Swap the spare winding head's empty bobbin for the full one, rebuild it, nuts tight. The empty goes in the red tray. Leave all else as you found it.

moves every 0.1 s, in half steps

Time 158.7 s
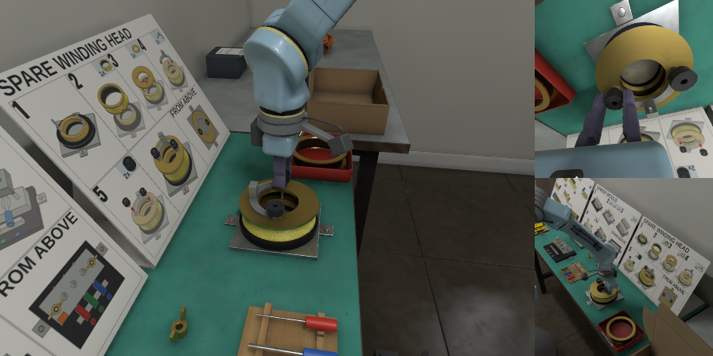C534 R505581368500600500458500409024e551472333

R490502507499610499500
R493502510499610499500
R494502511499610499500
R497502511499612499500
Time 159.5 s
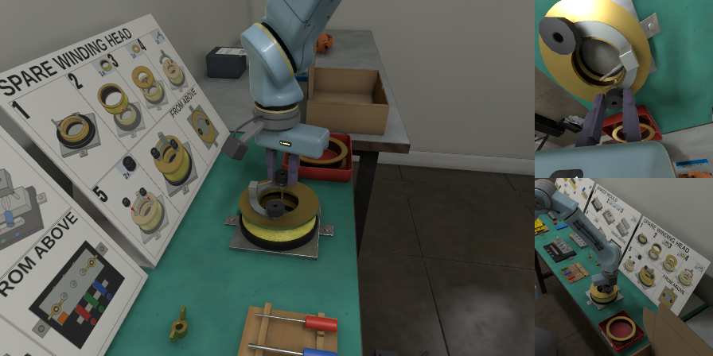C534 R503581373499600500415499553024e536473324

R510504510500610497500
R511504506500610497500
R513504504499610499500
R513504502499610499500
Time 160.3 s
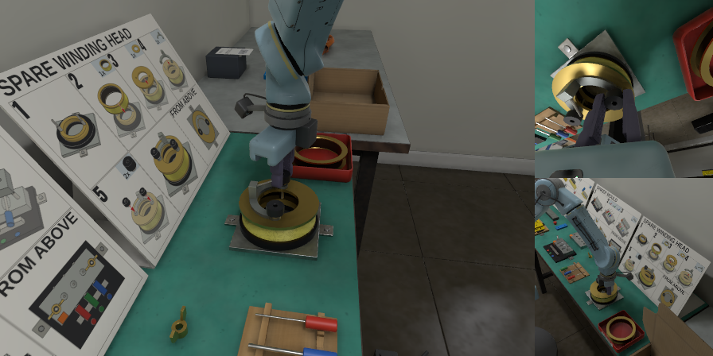C534 R508581374499600500555500584024e523476314

R504502499499518499500
hold
hold
R504502501499498499510
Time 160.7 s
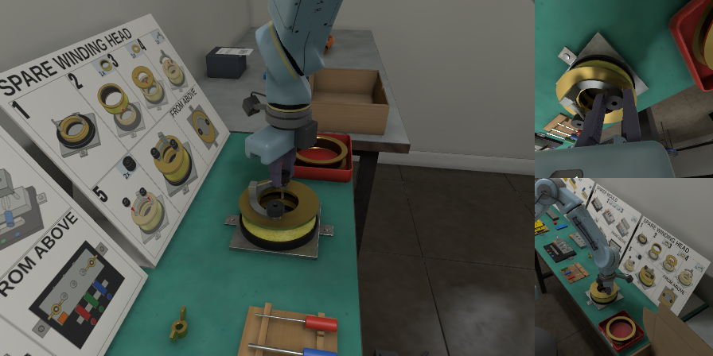C534 R508581374500600500562500578024e522476314

R504502504499494499507
R503502506500468500500
R494502506500436500500
R489500503500412500500
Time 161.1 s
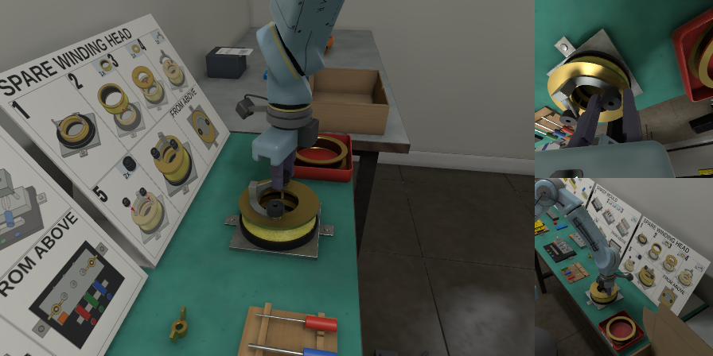C534 R508581375500600500541500591031e524476316

R486500503500398500500
R486500500499390501500
R486500497499390501500e535494527
R486500494500388500500e532494524
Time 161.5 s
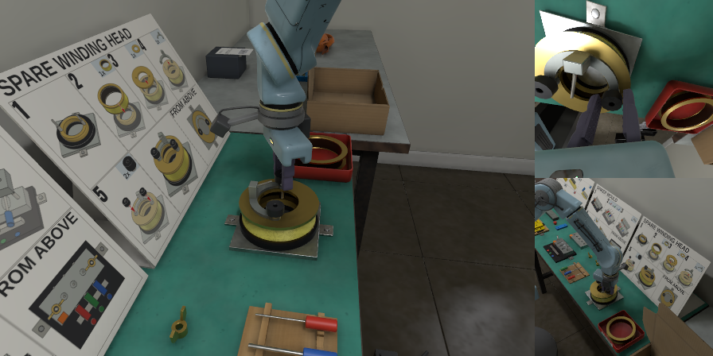C534 R505581375500600500462500592031e531474321

R489498491500388500500e530494521
R490500487500390500500
R493500487499392501500
R494500486499388501500
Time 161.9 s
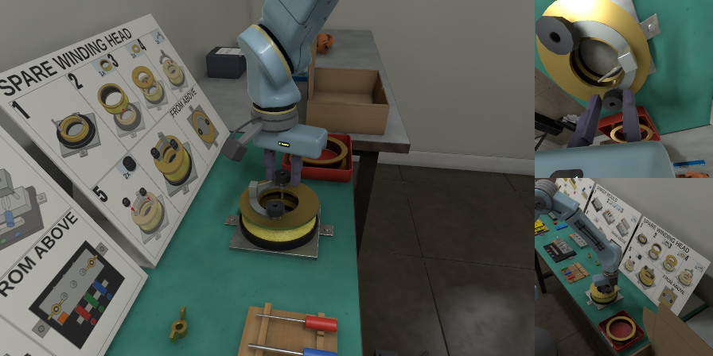C534 R503581372500600500405500532031e537473325

R500500486500388500500
R503500486500392500500
R506500486499392501500
R509500489499390501500e539500520
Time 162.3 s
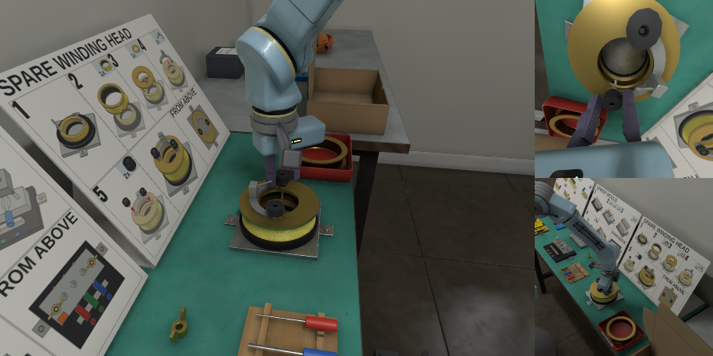C534 R503581369500600500414500450031e544472329

R510500490500390500500e541500522
R513500490500388500500
R514500494499390501500
R514502497499390501500
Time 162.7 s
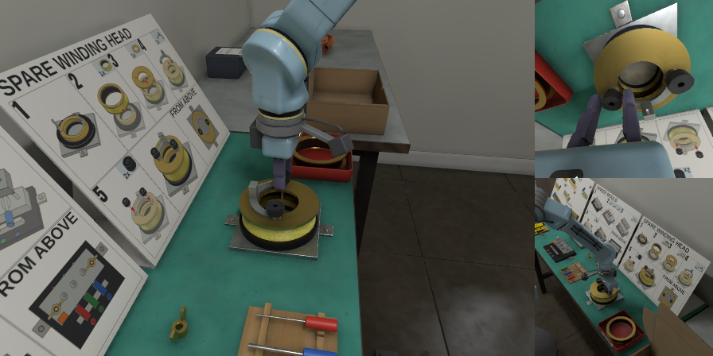C534 R506581367500600500481500402031e553473334

R514500500499392501500
R514498503500390500500
R514500509501390501500
R510502510499390501500
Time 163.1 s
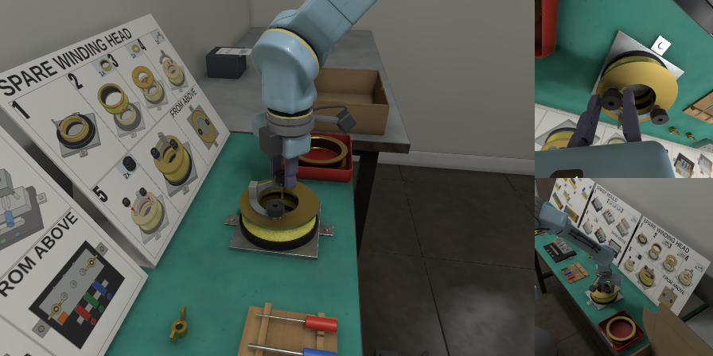C534 R509581368500600500561500421031e560474338

R508500511499396501500e538520530
R506500511499408501500
R503500511500422500500
R499500507500454500500
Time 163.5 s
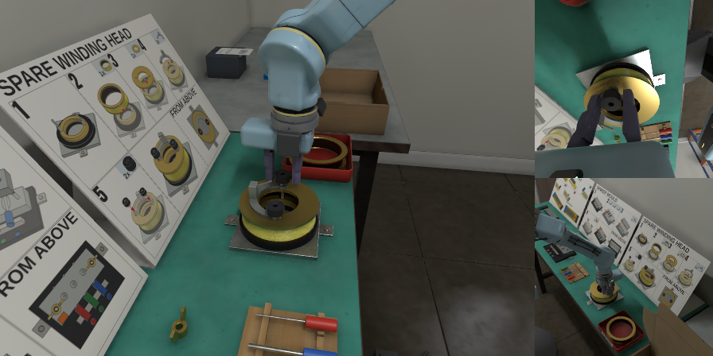C534 R510581371500600500598500479031e566478344

hold
hold
hold
R499500499500500500469
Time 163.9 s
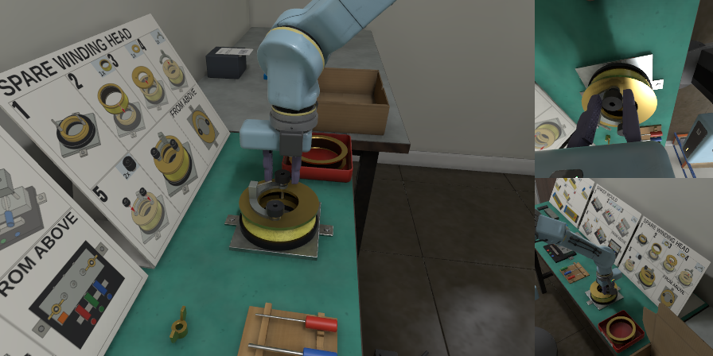C534 R510581371500600500599500486031e567479344

R497500500500506500500
R497500497500532500500
R499500493500562500500
R497500491501584499500
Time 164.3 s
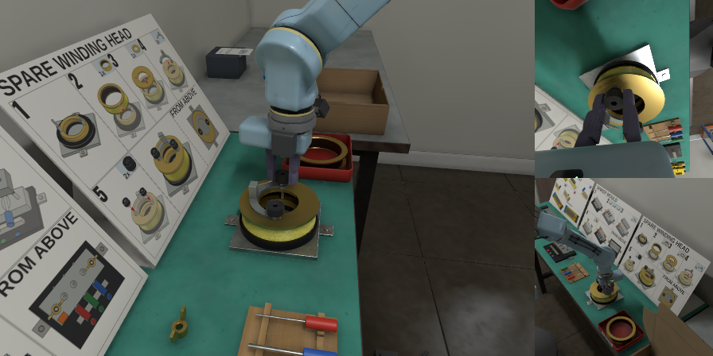C534 R509581370500600500590500456024e565477343

R496500490501600499500
R494500491500608500500e473486479
R493500493500612500500e470488479
R492500494500614497500e465490476
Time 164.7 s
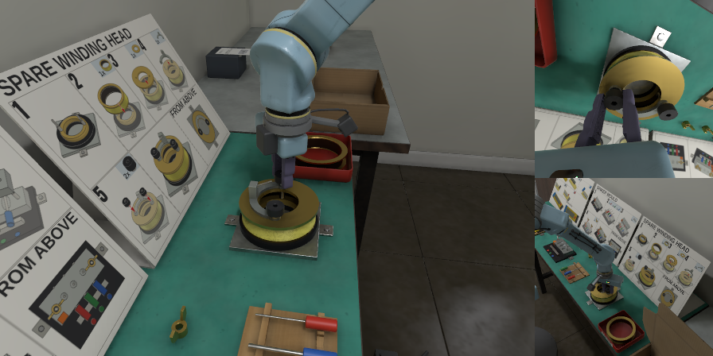C534 R507581368499600500539500408024e558474338

R490500496500612497500
R490500499500614497500
R490500501500612497500
R490500504500614497500
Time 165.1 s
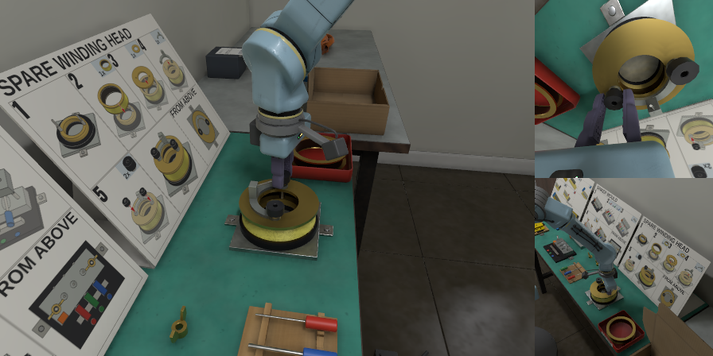C534 R504581369500600500447500415024e550473333

R491500506500612497500
R494500508500612497500
R496500510499612499500
R499502510500610497500e470502484
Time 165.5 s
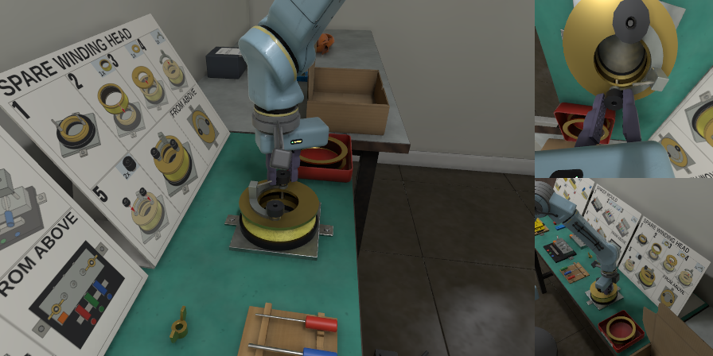C534 R503581371500600500401500484024e542472328

R501502510500610497500
R504502510499610499500
R504502510500610497500
R508502509500614497500
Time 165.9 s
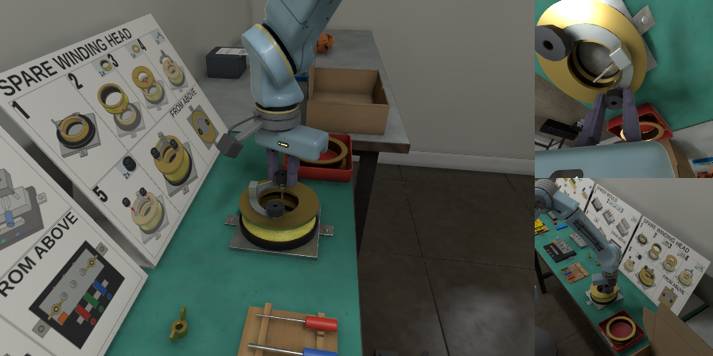C534 R504581373500600500423499564024e536473324

R510502507499610499500
R510502504499610499500
R511502503499610499500e472506483
R511502500499612499500e472506480
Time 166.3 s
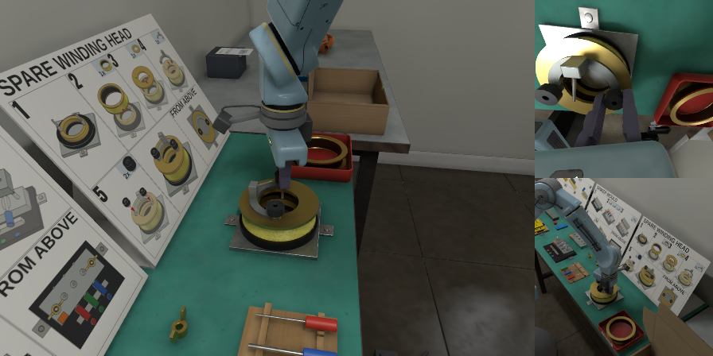C534 R506581374499600501497499600024e529474319

R513502499499610499500e469510477
R510502496499596499500e470510479
R507502496499576499500e476508484
R506502497499546499500
